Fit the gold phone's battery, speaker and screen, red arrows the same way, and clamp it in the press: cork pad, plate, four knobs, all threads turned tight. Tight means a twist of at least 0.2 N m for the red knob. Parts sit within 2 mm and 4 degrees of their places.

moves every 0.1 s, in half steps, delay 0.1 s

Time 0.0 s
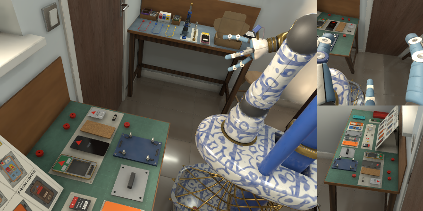C542 R589597442413546518534531589142t500418647i571541647m429541647e601541368

hold
R500494500
R500480500e500482500
R500464500e500464500
R500454500e500456500
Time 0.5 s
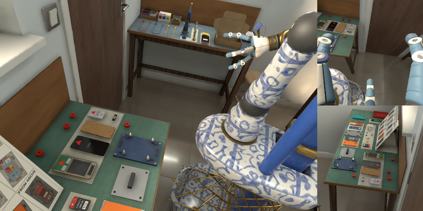C542 R589593442413546518534531589142t500418647i571541647m429541647e601538368

R500450500e500458498
R500454500e500458498
R500460500e500458502
R500470500e501456506
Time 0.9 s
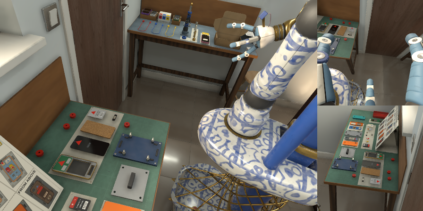C542 R589583442413546518534531589142t500418647i571541647m429541647e600529368

Re503472505
hold
hold
hold
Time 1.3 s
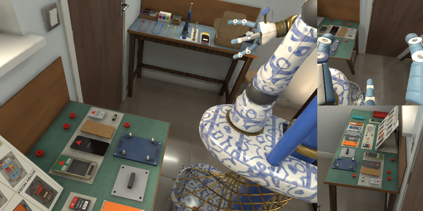C542 R589581442413546517534531589142t500418647i571541647m429541647e601525369

hold
hold
B501506501
B503515503
B506526505
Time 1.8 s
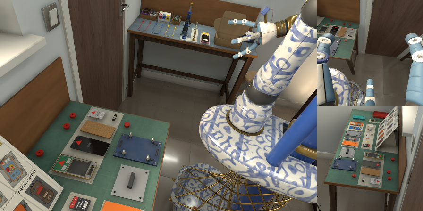C542 R589581441413546517534532589142t500418647i571541647m429541647e599525366

B507535507
B509543508
B510548509
B510550509
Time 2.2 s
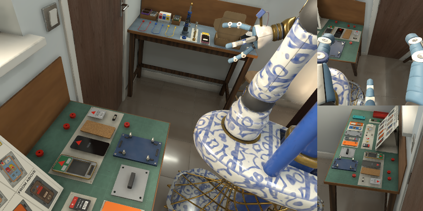C542 R577581427413546515532531589142t500418647i571541647m429541647e589525351

B510549509
B509547509
B508543508
B507535507
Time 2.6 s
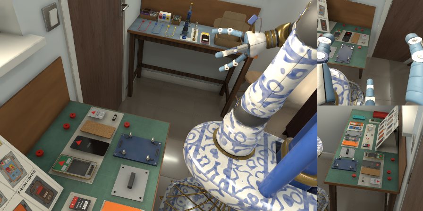C542 R563581408412546513530531590142t500418647i571541647m429541647e578525333

B506526505
B503515503
hold
hold
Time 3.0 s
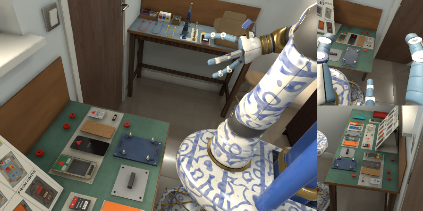C542 R557581399412546512529531591142t500418647i571541647m429541647e574525326

hold
hold
hold
hold
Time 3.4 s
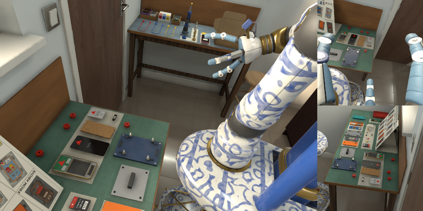C542 R557581399412546512529531591142t500418647i571541647m429541647e574525326

hold
hold
R500502500500498498500
R498514500497494492500
R494532501493486485500
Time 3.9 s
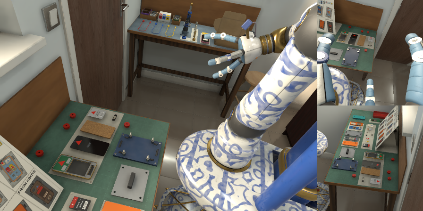C542 R557583399413548510528531591142t500418647i571541647m429541647e574525327

R492552499490478475500e525490526
R492570499490468463500e532488535
R492582499492458455500e533486549
R494592503497448448500e529486562
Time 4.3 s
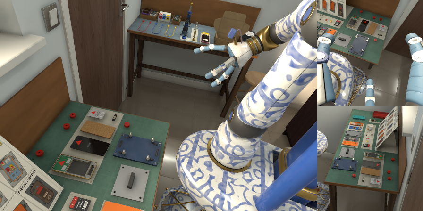C542 R556598398429569486513533594142t500418647i571541647m429541647e580522336

R494596511506436442500e521488574
R488596522516424440500e508492582
R474592537525414445500e493496588
R448586550535404453500
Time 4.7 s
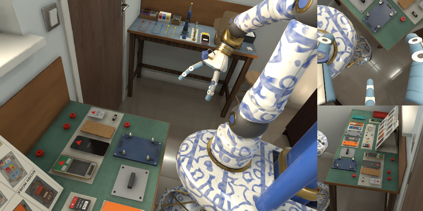C542 R555619403478592468472526592142t500418647i571541647m429541647e582520355

R412580556543396464500
R368574547547388480500
R325568522546384496500e422520556
R294562481540384509500
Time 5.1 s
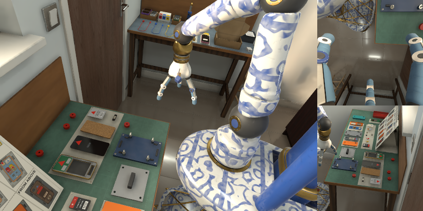C542 R529636414512599498413511547142t500418647i571541647m429541647e569524373

R279556433532388519500
R283552385523394527500
R305546347513400530500e416532496
R338536325503412530500e427532488
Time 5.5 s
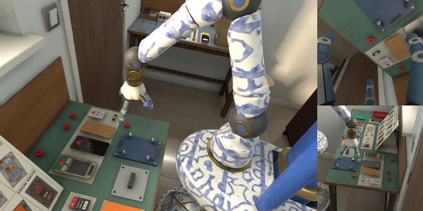C542 R482648392489598517405494469142t500418647i571541647m429541647e548531376

R378528324497424527500e438528480
R413520338494438523500e450524478
R445514369495454517500e462518482
R469508412494470511500e478512488
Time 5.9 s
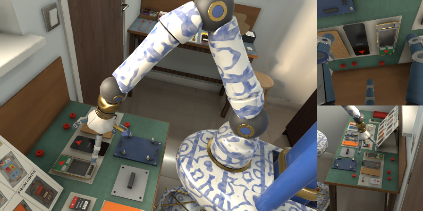C542 R462653360470595505430481432142t500418647i571541647m429541647e538536372

R487504460495486507500e491504493
R498500490
hold
R501498504500500500500
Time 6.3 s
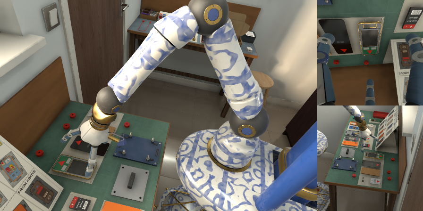C542 R459654351466594500438477425142t500418647i571541647m429541647e534537370

hold
R496500503500500498500t500505500i496498500m504498500
R490500500499500496500t500511500i491495500m509495500
R476500500500500490500t500512500i490494500m510494500
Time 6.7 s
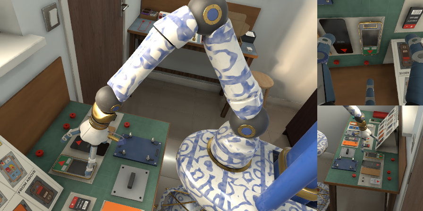C542 R458654352467594499437478425138t500423647i567538647m433539647e534538371

R462508501501500484500t500510500i491495500m509495500
R445518499500500478500t500507500i491495500m509495500
R433532499500500476500t500505500i491495500m509495500
R431544500500500476500t500505500i491495500m509495500
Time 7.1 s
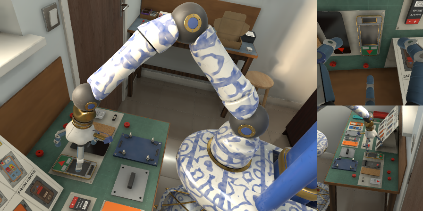C542 R447658352483598500435488425112t500435647i555532647m445532647e521551375

R437556501500500476500t500506500i492495500m508495500
R451558500500500478500t500507500i497498500m503498500
R472552501502500486500t500508500i497498500m503498500
R488536500501500494500t500503500i491495499m509495499
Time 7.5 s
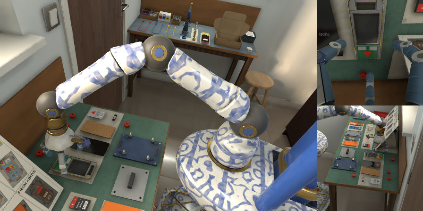C542 R437670352500600500434500425097t500443647i549528647m451528647e508572373

Rt500497500i499500500m501500500
R500502500t500501500i501500500m499500500
hold
hold
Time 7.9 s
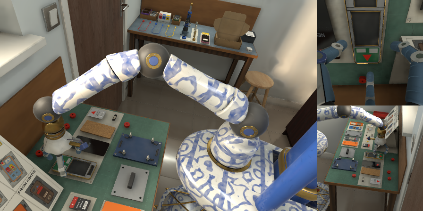C542 R437672352500600500434500425093t500444647i547527647m453527647e507574372

hold
R499510508
R500522514
R500526512
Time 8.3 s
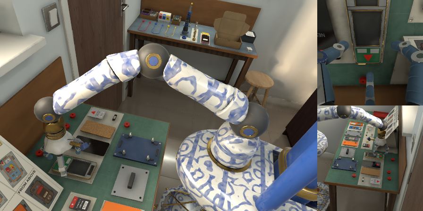C542 R437674353500600500434500425093t500445647i547527647m453527647e506575373

R501522504502500500500
R500518500
R500516500
R500514500
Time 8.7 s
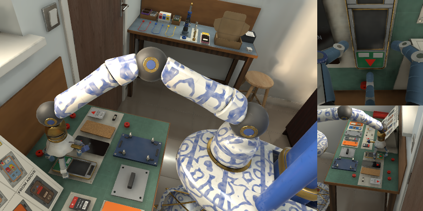C542 R437678354500600501434501425093t500445647i547527647m453527647e505577373

R500510500
R500506500
hold
hold
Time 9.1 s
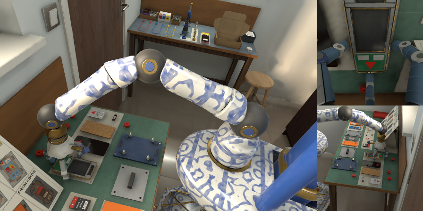C542 R437680354500600501434501425093t500445647i547527647m453527647e505578372

hold
Rt500505500i496498500m504498500
Rt500510500
Ri496498500m504498500
Rt500504500i496498500m504498500
Rt500498500i500500499m504498500
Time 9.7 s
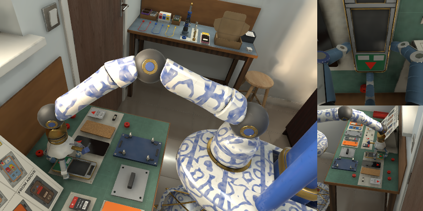C542 R437680354500600501434501425084t500452647i544526647m456525647e505578373

Rt500500499i500499500m501500500
Rt500506499i495496499m505497499
Rt500511498i488493499m510494498
Rt500513498i484491498m514492497
hold
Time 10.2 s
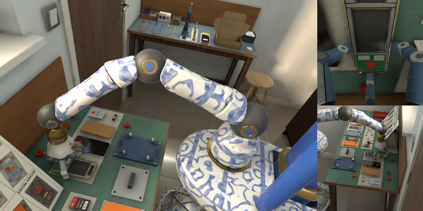C542 R437680354500600501434501425078t500454646i542526646m461522646e505578373

R500496500i486490498
R500492500i487489498m511494499
R500486502m510495499
R500478502
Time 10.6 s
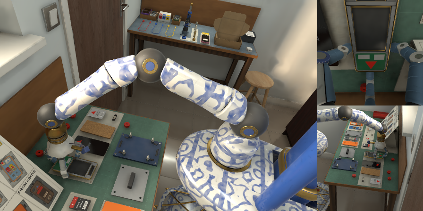C542 R437679354500600501434501425076t500454646i542526646m462522646e505577373

R500480500
hold
hold
hold
R502490500i487488497
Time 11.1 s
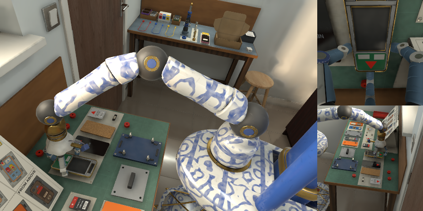C542 R437676354500600501434501425076t500454646i542525646m462522646e506576373

R502480502
R509470505501500504500
R517462507500500510500
R529454513499500518500e546428529
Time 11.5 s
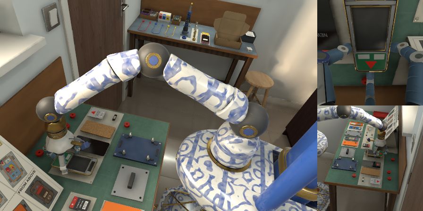C542 R438673354499600501434500425076t500454646i542525646m463522646e508572373

R544452521500500526500
R564454530503500532500
R579460533504500536500
R590472537503500530500t500512498
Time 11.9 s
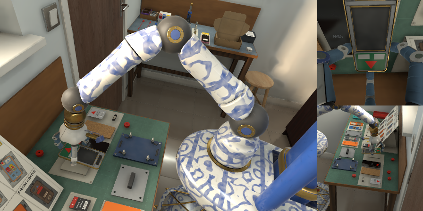C542 R446663359479598502435488425076t500454646i542525646m463522646e521553378

R594482539504500522500i487488497
R592490539504502510500
R592496537504502497500
R588506540503502483500
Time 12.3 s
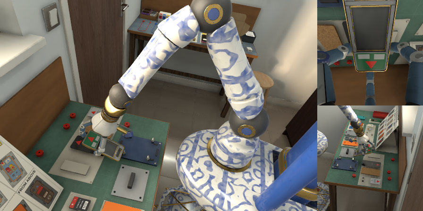C542 R465658367462592504438478425076t500454646i543525646m463522646e538535370

R586514540501500471500
R582524541496500462500
R576534538493500461500
R557546527493500469500
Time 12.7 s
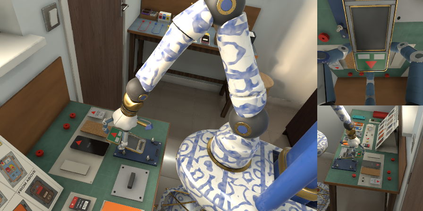C542 R487662377482598505434492425076t500454646i543525646m463522646e545535383

R539554516494500479500
R520550509498500488500i487487498m507495499
R506538501
R500520498
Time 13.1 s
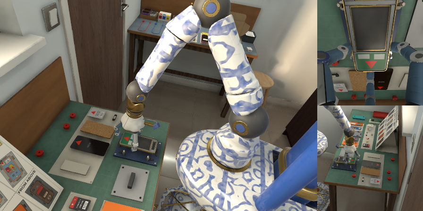C542 R495672380495600502433498425076t500454646i543524646m463522646e539541388

R500506500
hold
hold
R500506500
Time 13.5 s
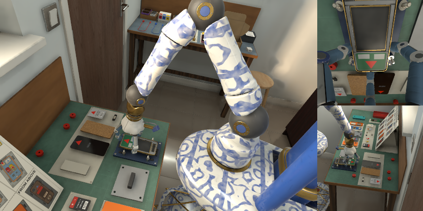C542 R495674380495600502433498425076t500454646i543524646m463522646e538542388

R500514500500502500500
R500516500
R500512498
R500508500
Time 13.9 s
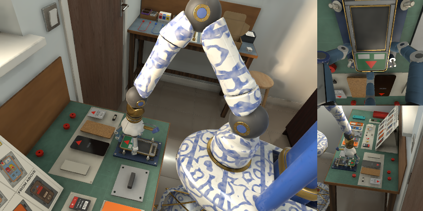C542 R495677380495600502433498426076t500454646i543524646m463522646e536543388

R500506500
R500504500
Rt501512498m506496499
hold
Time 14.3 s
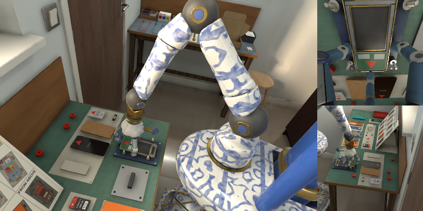C542 R495678380495600502433498426076t500454646i543524646m463522646e535544387

hold
Rt500506499i493494499m503498499
Rt500499500i500500501m501500500
Ri501500500m499500500
Rt500499500i501500500m499501500
Rt500498500i502501500m498501500
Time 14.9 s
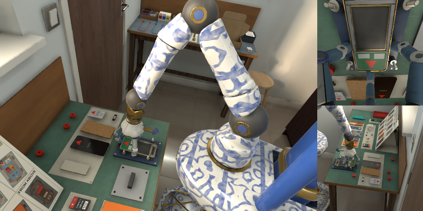C542 R495678380495600502433498426080t500452646i545526647m462522646e535544387

Rt500497500i502501500m497502500
Rt500494500i506503500m491505500
Ri504502500m492504500
Ri501501500
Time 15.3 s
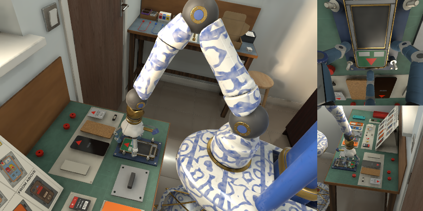C542 R495678380495600502433498426089t500448646i548527647m457525647e535544388

Ri498499500
R500496500
R500490500
R500480500
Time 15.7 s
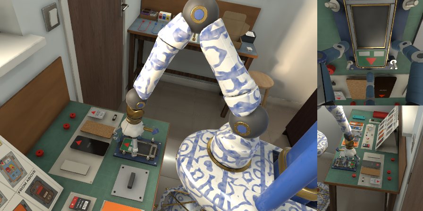C542 R495677380495600502433498426092t500446646i547527647m453527646e536543388

R500472500
R500474500
hold
hold
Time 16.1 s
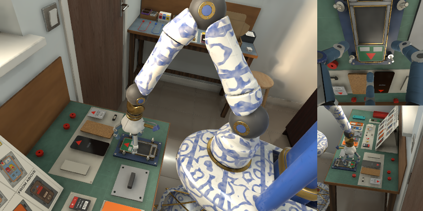C542 R495673380495600502433498426092t500446646i547527647m453527646e539541387

hold
R498492502500500502500t500505500i496498500m505497500
R495484505
R488480514501500508500t500505500i496498500
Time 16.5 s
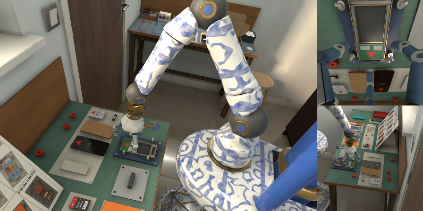C542 R494671381495600502433498426086t500449646i545526647m456525646e540540387

R478478524504500513500t500505500i496498500m504497500
R467478534507500519500t500505500i496498500m504498500
R459482544511500527500i496498500
R448486554511500531500t500503500i495497500m505497500
